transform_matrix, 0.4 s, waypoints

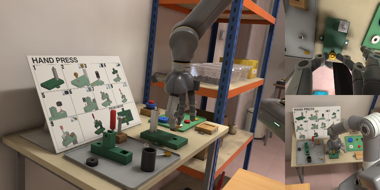R 439 -29 82, -3 -5 -100, -39 -92 5, 21, tips 0 -23 175, 30 94 176, 0 21 177, -30 94 176. Camera 508 816 343, 6 -98 -21, -99 -8 9
matrix: 0.921 -0.389 -0.028 0.439 -0.390 -0.920 -0.046 -0.029 -0.008 0.053 -0.999 0.082; gripper: 0.021; thumb: 0.000 -0.023 0.175; index: 0.030 0.094 0.176; middle: 0.000 0.021 0.177; ring: -0.030 0.094 0.176

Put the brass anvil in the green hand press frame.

matrix: 0.864 -0.503 -0.025 0.435 -0.504 -0.863 -0.043 -0.032 0.000 0.049 -0.999 0.058; gripper: 0.006; thumb: 0.000 -0.015 0.173; middle: 0.000 0.008 0.173
